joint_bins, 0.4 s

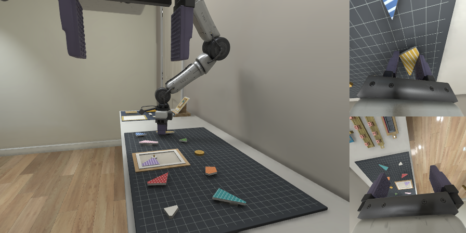R joints 55 -7 -51 53 36 -96 44, 600 50 338, 0 0 -100, 0 -100 0, 94. L joints -14 45 -88 98 -16 -53 -14, -75 236 32, 0 0 -100, -93 38 0, 39. Torso joints 712. Base. Camera 821 32 314, -93 28 -22, 28 96 1

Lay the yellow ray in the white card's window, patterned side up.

128 128 128 128 128 128 128 255 127 131 129 136 129 124 129 102 128 128 128 128
